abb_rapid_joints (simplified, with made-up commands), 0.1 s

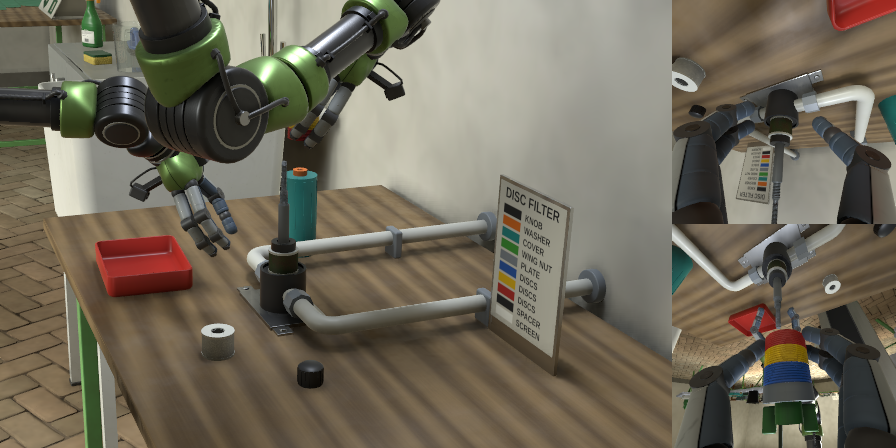R joints -11 16 96 48 -94 161, 490 1 275, -43 32 -85, -59 -81 0, 37, tips 0 -26 145, 12 27 147, -12 27 146. L joints -27 -25 111 -38 -51 -81, 407 91 111, 38 -38 -85, 71 71 0, 63, tips 0 41 145, 12 -40 147, -12 -40 146. Torso joints 733. Base. Camera -310 -1112 594, 58 75 -32, 80 -60 3
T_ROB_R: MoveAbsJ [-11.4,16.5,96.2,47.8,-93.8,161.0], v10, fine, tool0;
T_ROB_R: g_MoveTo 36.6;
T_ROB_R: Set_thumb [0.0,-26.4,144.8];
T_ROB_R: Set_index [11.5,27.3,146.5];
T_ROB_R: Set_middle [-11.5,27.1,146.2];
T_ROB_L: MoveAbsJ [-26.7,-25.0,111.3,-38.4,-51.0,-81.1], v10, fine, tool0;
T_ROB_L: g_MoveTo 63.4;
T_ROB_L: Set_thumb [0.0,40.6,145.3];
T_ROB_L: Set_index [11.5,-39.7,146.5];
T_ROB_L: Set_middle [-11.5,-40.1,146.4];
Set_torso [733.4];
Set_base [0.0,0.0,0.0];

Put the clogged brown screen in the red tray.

T_ROB_R: MoveAbsJ [-5.9,19.2,92.9,48.7,-96.5,157.3], v300, fine, tool0;
T_ROB_R: g_MoveTo 21.3;
T_ROB_R: Set_thumb [0.0,-10.7,140.1];
T_ROB_R: Set_index [11.5,14.2,143.4];
T_ROB_R: Set_middle [-11.5,15.2,143.2];
T_ROB_L: MoveAbsJ [-27.3,-24.0,110.4,-38.7,-51.4,-80.6], v40, fine, tool0;
T_ROB_L: g_MoveTo 61.7;
T_ROB_L: Set_thumb [0.0,39.6,145.3];
T_ROB_L: Set_index [11.5,-39.3,146.5];
T_ROB_L: Set_middle [-11.5,-39.1,146.4];
Set_base [0.1,-0.1,0.0];
